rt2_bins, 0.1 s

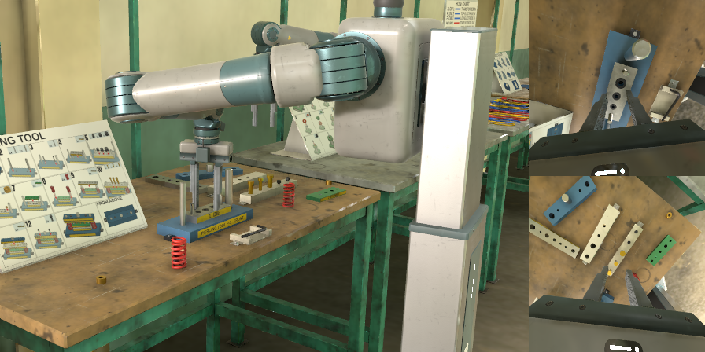R 516 -333 229, 0 0 -100, -96 -28 0, 41. L 506 7 60, 0 1 -100, -96 -28 0, 45. Base. Camera -402 1490 579, 43 -87 -24, -89 -45 3

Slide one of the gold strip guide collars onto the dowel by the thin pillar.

0 128 128 128 128 128 128 173 128 129 139 128 128 128 166 128 128 128
